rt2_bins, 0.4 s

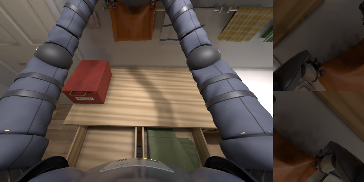R 824 -89 634, 62 -2 -79, 79 -2 62, 2, tips 16 33 124, 22 50 126, 5 50 126, -13 57 121, -28 50 109. L 829 127 631, 61 -2 -79, -79 2 -61, 3, tips 16 -34 124, 22 -53 126, 3 -53 125, -13 -54 121, -28 -51 109. Base. Head 0 52. Camera 123 0 731, 62 0 -79, 0 -100 0

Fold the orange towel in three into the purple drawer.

0 128 128 128 128 128 128 255 128 129 128 127 127 128 128 127 128 128 127 128 128 128 128 128 128 128 128 128 128 255 128 127 127 128 129 127 129 129 128 128 128 128 128 128 128 128 128 128 128 128
